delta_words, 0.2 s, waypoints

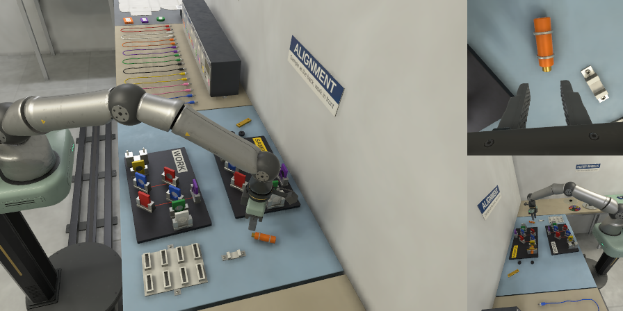R 111 790 588, -2 100 0, -23 0 -97, 35. Base. Camera 869, 4 67 74, 100 -7 0

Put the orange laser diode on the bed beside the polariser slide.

R right 9 down 17 near 5 tipright 1 close 1 B500500500
